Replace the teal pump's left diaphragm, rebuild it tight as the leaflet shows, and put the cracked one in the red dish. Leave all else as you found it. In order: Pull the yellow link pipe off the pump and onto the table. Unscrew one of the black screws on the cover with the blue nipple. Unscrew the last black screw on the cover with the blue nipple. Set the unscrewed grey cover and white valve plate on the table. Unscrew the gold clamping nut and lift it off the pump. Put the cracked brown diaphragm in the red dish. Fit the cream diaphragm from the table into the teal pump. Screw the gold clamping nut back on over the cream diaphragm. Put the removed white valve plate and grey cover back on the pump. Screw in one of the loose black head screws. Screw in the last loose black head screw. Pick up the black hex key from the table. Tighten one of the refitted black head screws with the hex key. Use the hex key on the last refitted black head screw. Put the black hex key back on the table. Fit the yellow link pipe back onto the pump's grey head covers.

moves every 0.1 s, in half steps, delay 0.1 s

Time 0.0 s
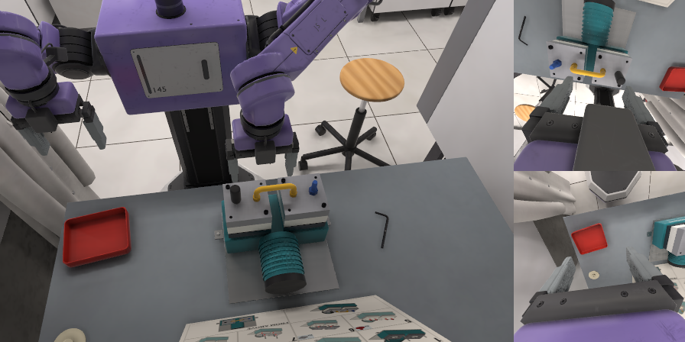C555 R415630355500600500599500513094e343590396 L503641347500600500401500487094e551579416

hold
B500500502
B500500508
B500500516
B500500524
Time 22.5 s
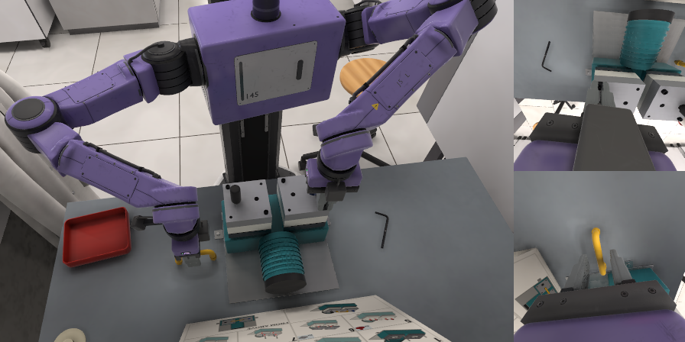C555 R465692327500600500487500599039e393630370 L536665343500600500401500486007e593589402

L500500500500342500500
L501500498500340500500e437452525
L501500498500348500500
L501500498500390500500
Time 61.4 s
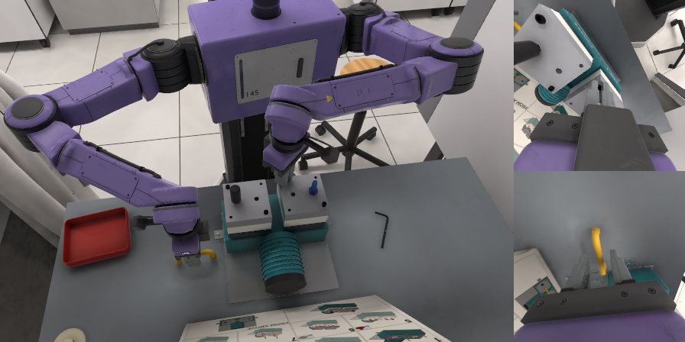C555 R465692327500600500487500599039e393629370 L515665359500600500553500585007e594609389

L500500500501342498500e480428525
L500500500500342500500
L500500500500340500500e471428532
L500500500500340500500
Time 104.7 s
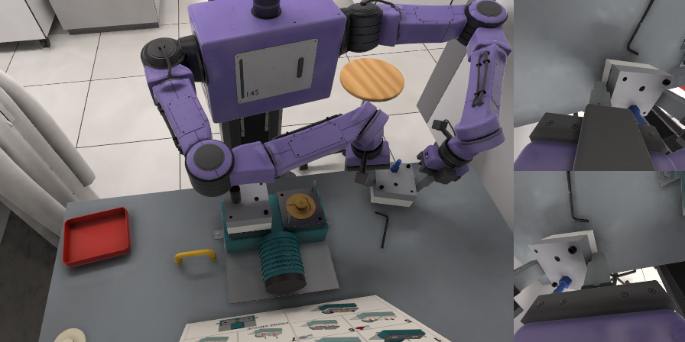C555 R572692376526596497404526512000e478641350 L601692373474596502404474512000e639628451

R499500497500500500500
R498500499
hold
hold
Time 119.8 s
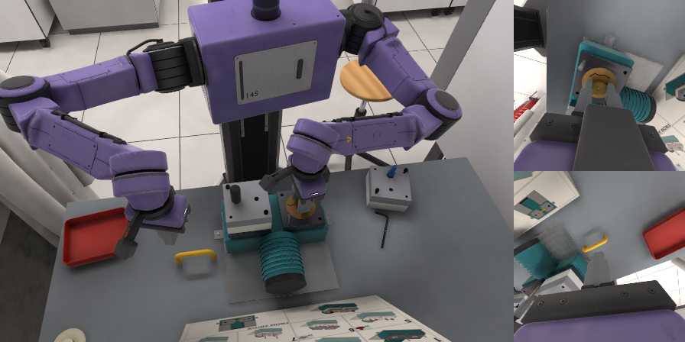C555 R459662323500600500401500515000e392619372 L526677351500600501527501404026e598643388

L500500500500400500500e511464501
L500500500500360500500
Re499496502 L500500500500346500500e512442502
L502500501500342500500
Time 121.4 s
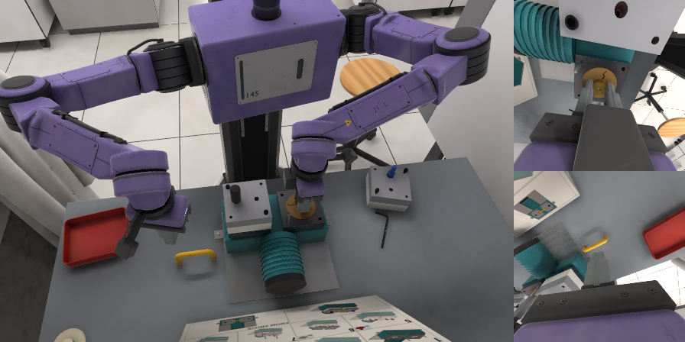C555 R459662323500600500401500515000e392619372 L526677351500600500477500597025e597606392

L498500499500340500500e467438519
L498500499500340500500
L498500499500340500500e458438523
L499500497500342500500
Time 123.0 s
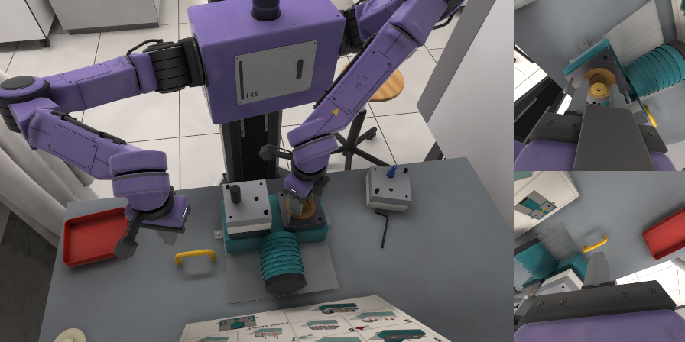C555 R459662323500600500401500515000e392619372 L526677351500600500441500420040e578581402

L500500500502640501500
L501500498500654500500e560560469
L501500498500656500500
R500500500 L500500500499658502500e553566474
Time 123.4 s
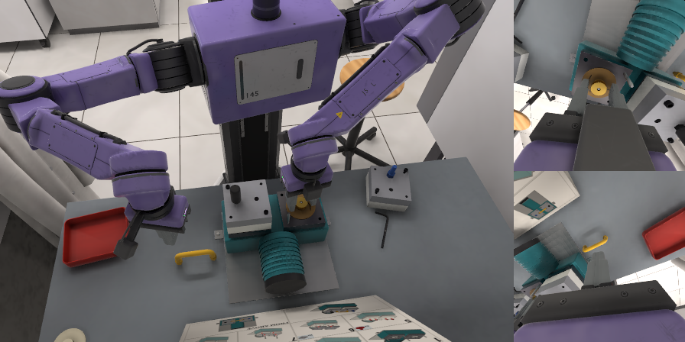C555 R459662323500600500401500515000e392619372 L526677351500600500402500481040e586587399

L500500500500658500500
L502500501500658500500e542568477
L502500501500658500500
L500500500499658502500e533570481
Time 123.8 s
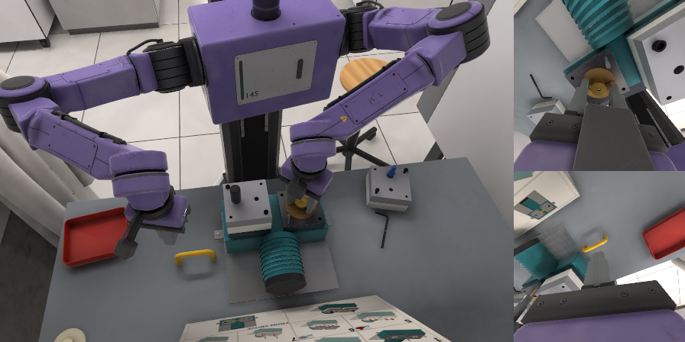C555 R459662323500600500401500515000e392619372 L526677351500600501424500565040e593598395

L500500500499660502500
L501500498499660502500e523572483
L500500500500658500500
L500502500498658499500e515570485
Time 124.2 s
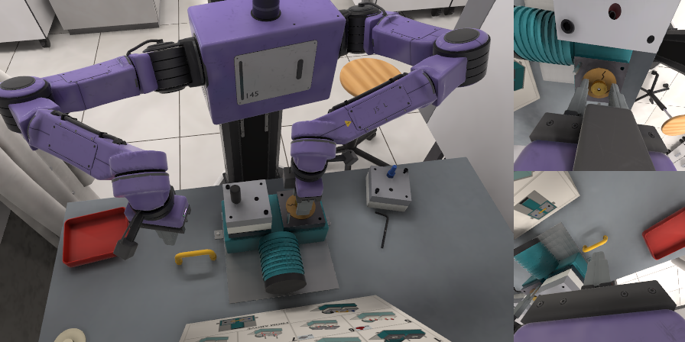C555 R459662323500600500401500515000e392619372 L526676351499600501504499600040e598609392

L500502500498658499500
L500502500499660502500e510570490
L500500500499658502500
L500500500500658500500e506568494
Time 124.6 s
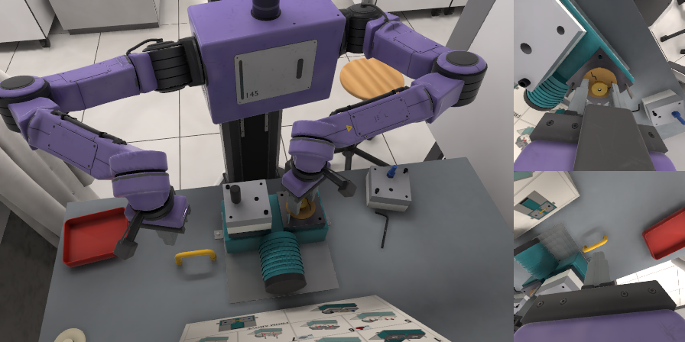C555 R459662323500600500401500515000e392619372 L526677351500600501580500560040e600619390

L500500500500658500500
L500500500500660500500e494566494
L500500500499660502500
L500500500499660502500e492568498
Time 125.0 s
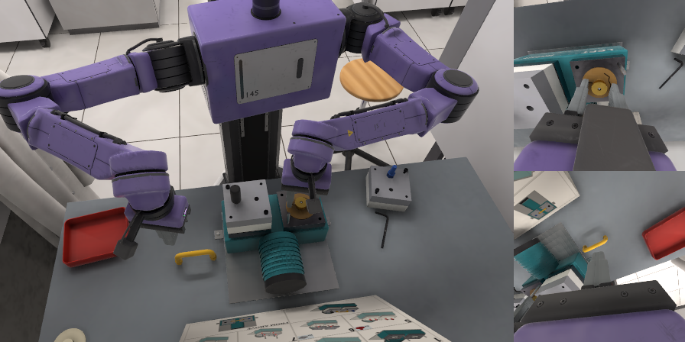C555 R459662323500600500401500515000e392619372 L526677351500600501597500475040e600630388

L502500501499658502500
L500502500500650500500e487564500
L500500500500608500500
L500500500500560500460
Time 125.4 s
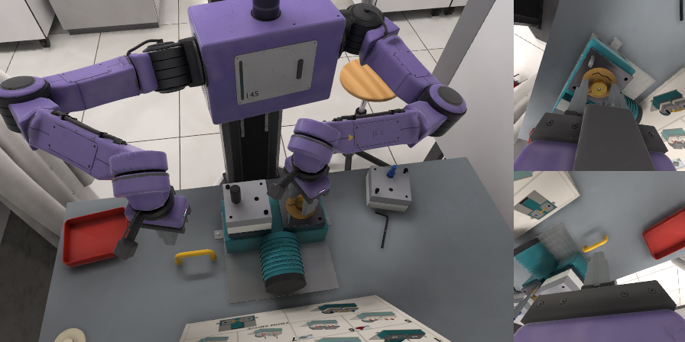C555 R459662323500600500401500515000e392619372 L526677351500600501543501410040e599640388

L500500500
hold
hold
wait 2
L500500500500450500500
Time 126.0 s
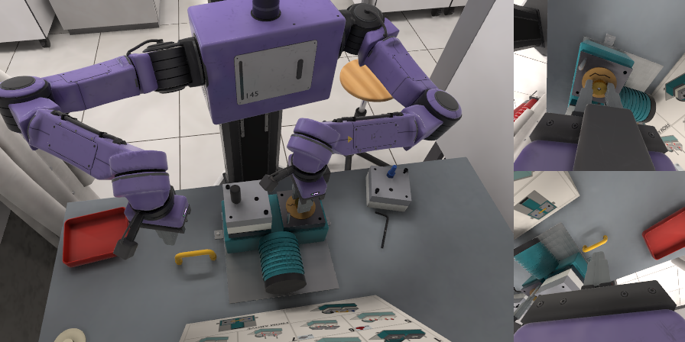C555 R459662323500600500401500515000e392619372 L526677351500600501527501404026e598643388

L500500500498402499500e509464500
L500500500500362500500
Re499496502 L500500500501348498500e512440502
L500500500501342498500
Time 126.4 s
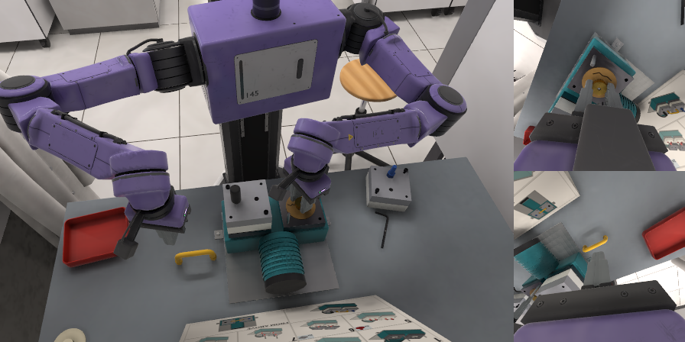C555 R459662323500600500401500515000e392619372 L526677351499600500564501423026e599639388

L500500500501340498500e505432503
L500500500501340498500
L500500500501340498500e500440504
L500500500501340498500
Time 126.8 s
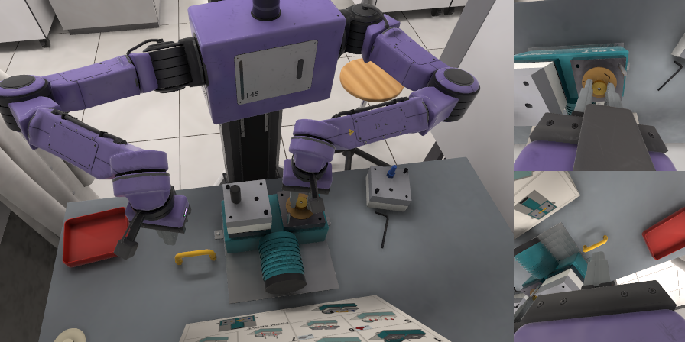C555 R459662323500600500401500515000e392619372 L526676351499600500600501501026e601628389

L499500502501342498500e494436508
L499500502501342498500
L499500502503342499500e487434511
L500500500503340499500e485440510
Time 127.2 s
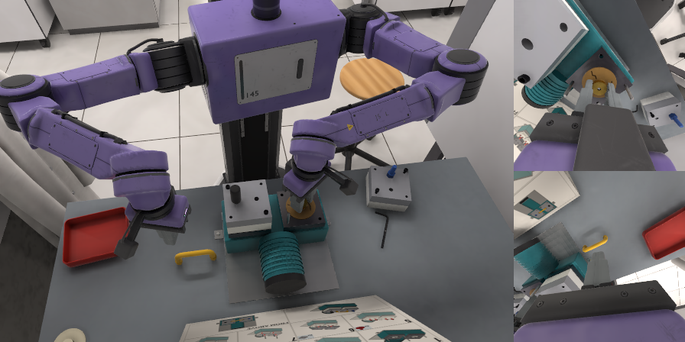C555 R459662323500600500401500515000e392619372 L526676351500600500562500579026e600617390

L500500500500340500500
L500500500500340500500e479436514
L500500500501340498500
L500500500501342498500e470436518
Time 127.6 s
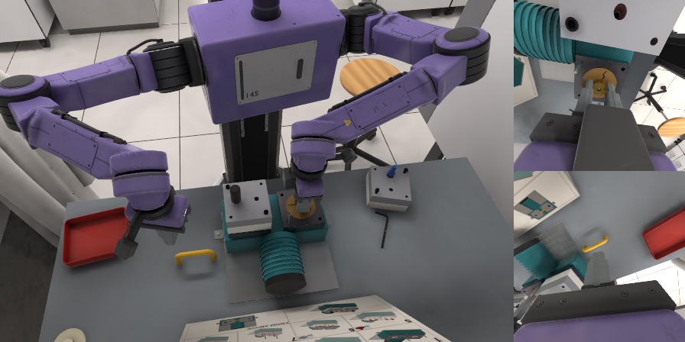C555 R459662323500600500401500515000e392619372 L526676351500600500477500597025e598607392

L500500500501342498500
L500500500500342500500e464438521
L500500500500340500500
L500500500501340498500e454440523
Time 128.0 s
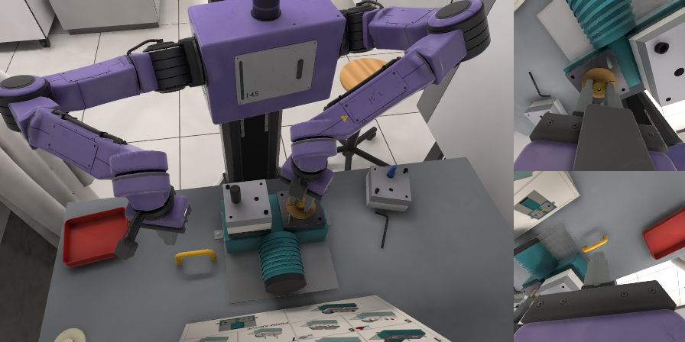C555 R459662323500600500401500515000e392619372 L526676351500600500410500543025e592596395

L500500500501340498500
L500500500501342498500e445444527
L500500500501350498500
L500500500501390498500
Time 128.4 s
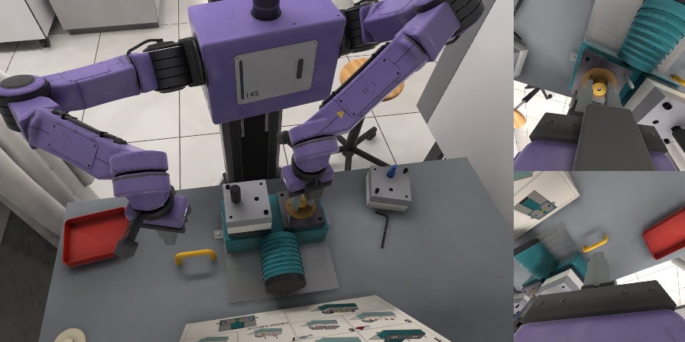C555 R459662323500600500401500515000e392618372 L526676351499600500410500456025e584586400

L500500500501438498515
hold
hold
hold
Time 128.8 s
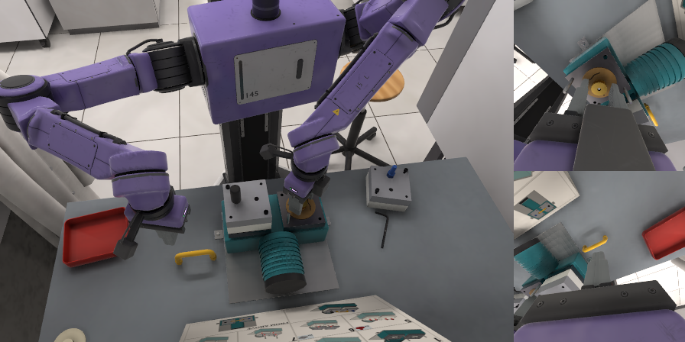C555 R459662323500600500401500515000e392619372 L526677351500600501441500419040e578581402

hold
hold
L500500500500550500500e526520489
L500500500499600502500
